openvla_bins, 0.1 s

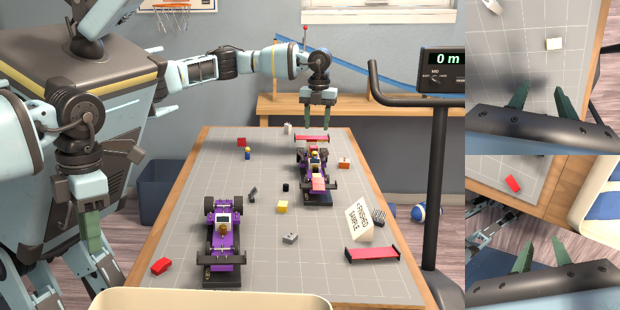R -228 133 776, 1 94 33, 51 28 -81, 38. L 270 -95 1555, 0 94 33, 93 11 -34, 49. Base. Camera 528, -1 -94 -34

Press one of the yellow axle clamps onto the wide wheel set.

128 128 128 128 128 128 87 136 128 145 128 111 122 114 128 128 128
